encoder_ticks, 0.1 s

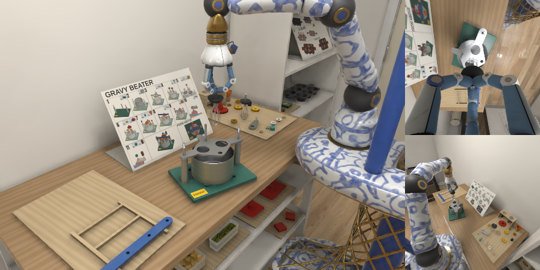R joints -71 29 -31 69 14 87 -111, 370 399 1189, 0 0 -100, -90 43 0, 2, tips 0 -8 132, 7 4 132, -8 5 132. Torso joints 584. Base. Camera -200 1094 1526, 59 -65 -47, -74 -67 0
1235,2372,1696,2829,2208,3033,780,2,0,-8,132,7,4,132,-8,5,132,584,0,0,2048

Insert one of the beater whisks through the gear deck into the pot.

1251,2439,1725,2757,2226,3029,726,0,0,-1,126,-3,-1,124,1,-1,124,584,0,0,2048
